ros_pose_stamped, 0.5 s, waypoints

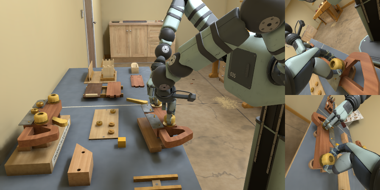R 403 -128 971, 0 -1 -100, 62 78 -1, 33, tips 12 16 105, 20 61 106, 5 60 105, -9 36 47. L 403 32 968, 1 0 -100, 46 89 0, 33, tips 14 -16 104, 20 -61 105, 5 -61 105, -9 -36 46. Base. Camera 675 746 1357, -22 -90 -37, -97 24 0
right_pose: {position: {x: 0.4032, y: -0.1284, z: 0.9705}, orientation: {x: 0.329, y: 0.944, z: -0.004, w: 0.000}}
right_gripper: {position: 0.0326}
right_thumb: {thumb_x: 0.0116, thumb_y: 0.0156, thumb_z: 0.1046}
right_index: {index_x: 0.0202, index_y: 0.0613, index_z: 0.1057}
right_middle: {middle_x: 0.0054, middle_y: 0.0604, middle_z: 0.1053}
right_ring: {ring_x: -0.0088, ring_y: 0.0359, ring_z: 0.0472}
left_pose: {position: {x: 0.4034, y: 0.0317, z: 0.9679}, orientation: {x: 0.235, y: 0.972, z: -0.001, w: 0.004}}
left_gripper: {position: 0.0327}
left_thumb: {thumb_x: 0.0141, thumb_y: -0.0160, thumb_z: 0.1043}
left_index: {index_x: 0.0199, index_y: -0.0613, index_z: 0.1049}
left_middle: {middle_x: 0.0046, middle_y: -0.0614, middle_z: 0.1047}
left_ring: {ring_x: -0.0085, ring_y: -0.0359, ring_z: 0.0465}
base: {forward: 0.0000, left: 0.0000, turn_left: 0.000}

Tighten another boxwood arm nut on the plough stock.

right_pose: {position: {x: 0.4039, y: -0.1278, z: 0.9700}, orientation: {x: 0.697, y: 0.717, z: -0.002, w: 0.004}}
right_gripper: {position: 0.0175}
right_thumb: {thumb_x: 0.0149, thumb_y: 0.0343, thumb_z: 0.0997}
right_index: {index_x: 0.0192, index_y: 0.0532, index_z: 0.1035}
right_middle: {middle_x: 0.0054, middle_y: 0.0542, middle_z: 0.1031}
right_ring: {ring_x: -0.0088, ring_y: 0.0360, ring_z: 0.0471}
left_pose: {position: {x: 0.4050, y: 0.0316, z: 0.9659}, orientation: {x: 0.628, y: 0.778, z: 0.002, w: 0.000}}
left_gripper: {position: 0.0178}
left_thumb: {thumb_x: 0.0121, thumb_y: -0.0330, thumb_z: 0.1003}
left_index: {index_x: 0.0188, index_y: -0.0539, index_z: 0.1042}
left_middle: {middle_x: 0.0054, middle_y: -0.0544, middle_z: 0.1036}
left_ring: {ring_x: -0.0085, ring_y: -0.0359, ring_z: 0.0464}
base: {forward: 0.0001, left: -0.0001, turn_left: 0.000}
